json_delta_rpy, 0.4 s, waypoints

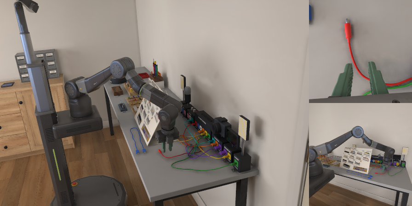R 427 -572 854, 2 22 -97, 100 -4 1, 24. Base. Camera -18 -1761 1619, 29 88 -37, 94 -34 -7

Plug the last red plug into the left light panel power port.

{"arm": {"position": {"x": -0.6, "y": 46.2, "z": 3.9}, "rotation": {"roll": 0.1, "pitch": 0.1, "yaw": 1.6}}, "base": {"forward": 0.0, "left": -0.1, "turn_left": 0.0}}
